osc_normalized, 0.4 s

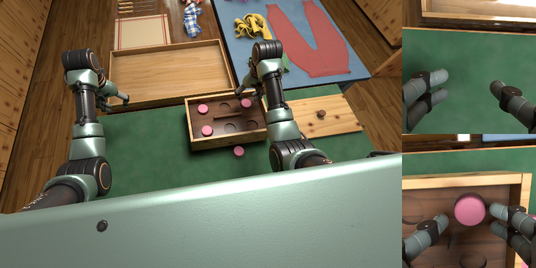R 541 -272 125, 4 0 -100, 1 -100 0, 46, tips 0 -32 146, 12 31 147, -12 31 146. L 564 257 144, 4 0 -100, 1 -100 0, 46, tips 0 32 146, 12 -31 147, -12 -31 146. Base. Camera 114 -9 769, 41 -6 -91, -15 -99 0

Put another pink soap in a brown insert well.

[-0.022, -0.052, 0.047, 0.000, 0.003, 0.188, 0.01, 0.000, -0.055, 0.000, 0.000, 0.053, 0.001, 0.000, 0.051, 0.000, 0.000, 0.000, 0.000, 0.000, 0.000, 0.000, 0.27, 0.000, 0.000, 0.000, 0.000, 0.000, 0.000, 0.000, 0.000, 0.000, 0.000, 0.000, 0.000]
